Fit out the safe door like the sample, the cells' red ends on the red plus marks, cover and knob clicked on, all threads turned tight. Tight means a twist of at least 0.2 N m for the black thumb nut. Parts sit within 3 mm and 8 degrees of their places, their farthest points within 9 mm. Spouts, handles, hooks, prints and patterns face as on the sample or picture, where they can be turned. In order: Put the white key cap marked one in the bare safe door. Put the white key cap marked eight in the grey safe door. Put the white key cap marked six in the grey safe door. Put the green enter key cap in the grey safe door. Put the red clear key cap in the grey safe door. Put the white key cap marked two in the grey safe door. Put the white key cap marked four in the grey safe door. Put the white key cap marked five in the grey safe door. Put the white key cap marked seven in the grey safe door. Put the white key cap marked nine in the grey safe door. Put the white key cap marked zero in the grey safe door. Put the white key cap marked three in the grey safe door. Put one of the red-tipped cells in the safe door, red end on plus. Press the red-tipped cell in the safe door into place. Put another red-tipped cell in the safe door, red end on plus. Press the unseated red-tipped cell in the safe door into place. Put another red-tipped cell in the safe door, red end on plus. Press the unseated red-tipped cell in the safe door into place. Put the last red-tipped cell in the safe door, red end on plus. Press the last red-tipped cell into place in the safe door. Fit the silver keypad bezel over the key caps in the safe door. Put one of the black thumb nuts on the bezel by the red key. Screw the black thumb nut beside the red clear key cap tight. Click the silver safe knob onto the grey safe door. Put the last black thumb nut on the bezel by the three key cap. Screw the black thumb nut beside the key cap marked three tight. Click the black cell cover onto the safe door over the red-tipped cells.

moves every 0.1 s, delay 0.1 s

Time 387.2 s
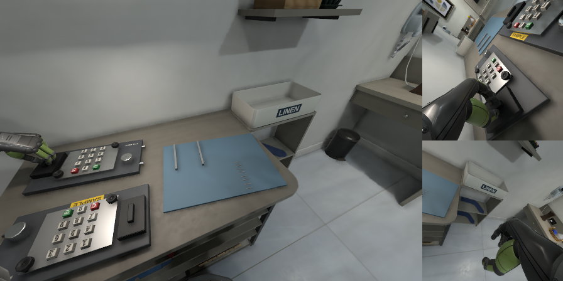C541 R609562290500600500518500598028t515517624i515577625m506543574r490540566l479539560e633556210 L351607341497598521403503476007t514465624i523442624m509442624r490457556l478459551e375560275 E510541

L498507501
L498503501
L499499500
L499497500
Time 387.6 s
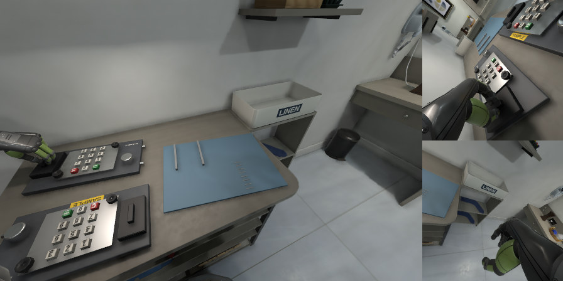C541 R610561289500600500518500598028t515517624i515577625m506543574r490540566l479539560e634556209 L352607341497598520403502477008t515464624i523442624m509442624r490457556l478459551e376560275 E510541

L500496500
Lt503467484i497516494m496516492
hold
hold
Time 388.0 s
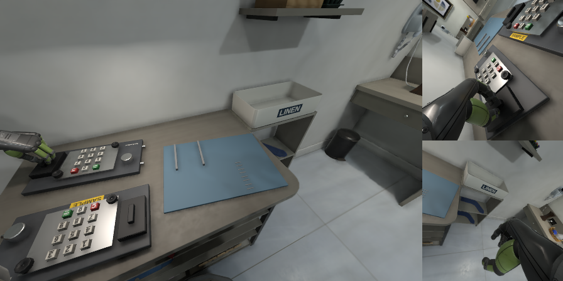C541 R610561289500600500518500598028t515517624i515577625m506543574r490540566l479539560e634556209 L352607340497598519403502477008t515463624i523441625m507441625r490457556l478459551e376560274 E510541

hold
Lt503475490i498513495m499513494
Lt501491497i500505498m500505498
Lt500501500i500499500m500499500
Lt500503500i500497500m500497500
Lt500504500i499495500m500495500
Lt500508500i500492500m500493500r500501502l500501502
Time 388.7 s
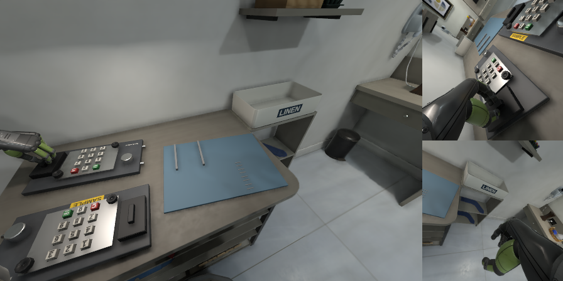C541 R610561289500600500518500598028t515517624i515577625m506543574r490540566l479539560e634556209 L352606341497598520403502477014t515466624i523438625m506438625r490457556l478459551e376560274 E510541

Li500496500m500496500r500502506l500502505
Lt500504500r500501505l500501504
L500499500
L500495500r500500502l501500502
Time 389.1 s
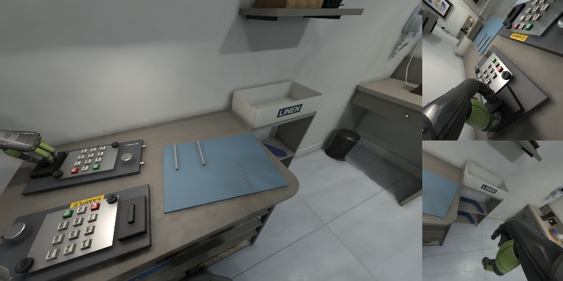C541 R610561289500600500518500598028t515517624i515577625m506543574r490540566l479539560e634556209 L352606341497598520403502477025t515473624i523433625m506433626r490459561l478460556e376560274 E510541

L501489500r500500502
L501478500r500500502l500500502
L501469500r500500502l500500502
L503464500500499500500
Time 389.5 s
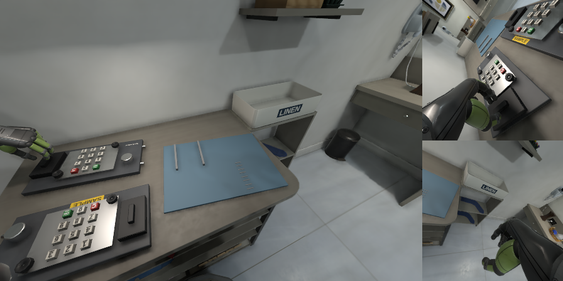C541 R610561289500600500518500598028t515517624i515577625m506543574r490540566l479539560e634556209 L351600341497598520403502477026t515473624i523433625m506433626r490459564l478460558e377558275 E510541

L507465499499497500500
L515470497499493499500r500501501
L523477495498489499500
L531487493498486498500r500501501
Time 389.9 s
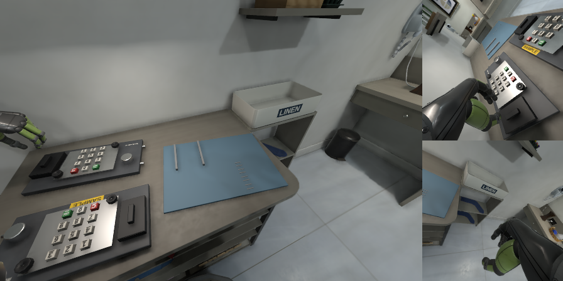C541 R610561289500600500518500598028t515517624i515577625m506543574r490540566l479539560e634556209 L355586340496598518405502470026t515473624i523433625m506433625r490459565l478460559e375555271 E510541

L537494492498483497500
L542498491498481497500
Re499500500 L547499490497479496500e494507461
L546500491498480496500
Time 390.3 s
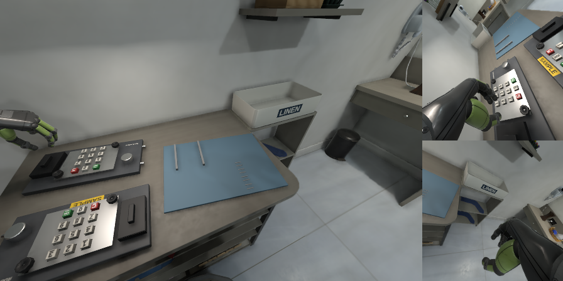C541 R610561289500600500518500598028t515517624i515577625m506543574r490540566l479539560e634556209 L371584336494599513416502446026t515473624i523433625m506433625r490460566l478460559e370557253 E510541

L539500493499483496500
L527500494498488497500
L515499497499493498500
L507500499
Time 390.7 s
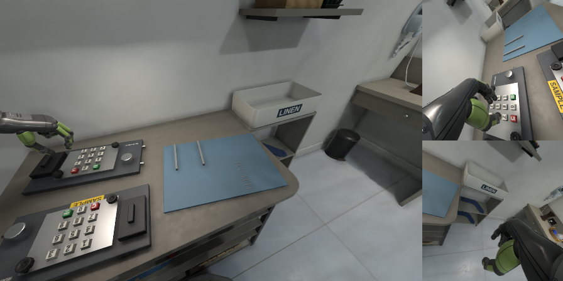C541 R610561289500600500518500598028t515517624i515577625m506543574r490540566l479539560e634556209 L385584332495599509430504429026t515473624i523433625m506433625r490460566l478460559e368559243 E510541

hold
hold
L500499501
hold
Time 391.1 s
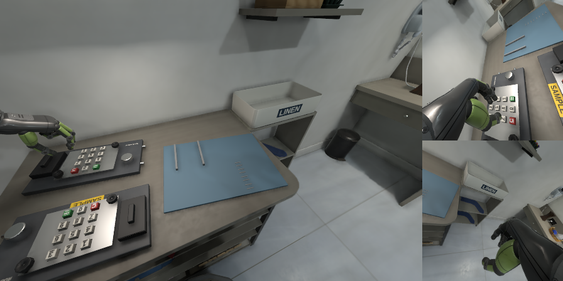C541 R610561289500600500518500598028t515517624i515577625m506543574r490540566l479539560e634556209 L386584332496599510431504428026t515473624i523433625m506433625r490460566l478460559e369559242 E510541

hold
hold
hold
hold
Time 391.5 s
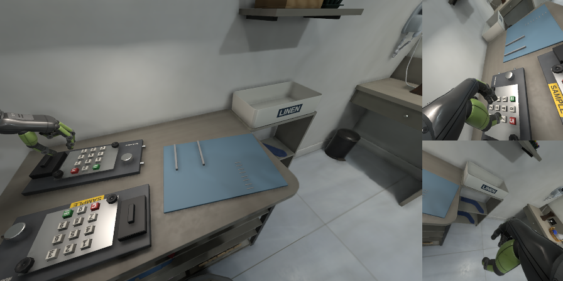C541 R610561289500600500518500598028t515517624i515577625m506543574r490540566l479539560e634556209 L386584332496599510431504428026t515473624i523433625m506433625r490460566l478460559e369559242 E510541

hold
hold
hold
hold
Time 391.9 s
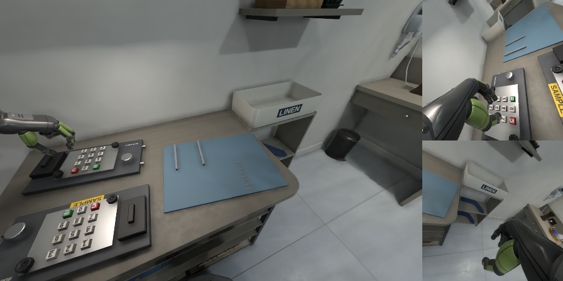C541 R610561289500600500518500598028t515517624i515577625m506543574r490540566l479539560e634556209 L386584332496599510431504428026t515473624i523433625m506433625r490460566l478460559e369559242 E510541

done
